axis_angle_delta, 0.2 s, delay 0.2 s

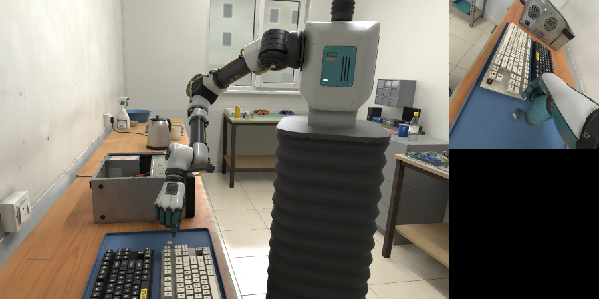R 234 -419 64, 0 0 -100, 98 17 0, 14, tips 15 26 124, 16 67 125, 7 43 74, -10 41 65, -22 40 59. Base. Camera 1072 -59 529, -94 -25 -24, -26 97 3

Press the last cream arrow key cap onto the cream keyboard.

position: -0.7 -2.2 -1.5; rotation: 0.00 -0.01 -1.00 21.7; gripper: 1.4; thumb: 0.0 0.0 0.0; index: 0.0 0.0 0.0; middle: 0.0 0.0 0.0; ring: 0.0 0.0 0.0; little: 0.0 0.0 0.0
base: 0.0 0.0 0.0
